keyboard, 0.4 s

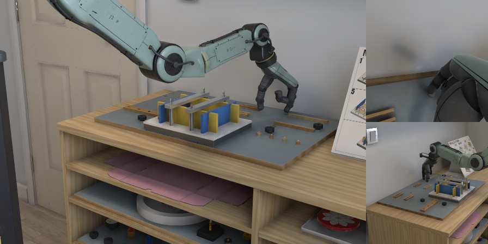R 293 455 1575, -15 98 12, 98 13 17, 45, tips 20 12 147, 20 100 148, 8 52 89, -13 48 80. Base. Camera 495, 0 31 95, 100 0 0

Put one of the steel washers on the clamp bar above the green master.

> a3 r9 s2 x1
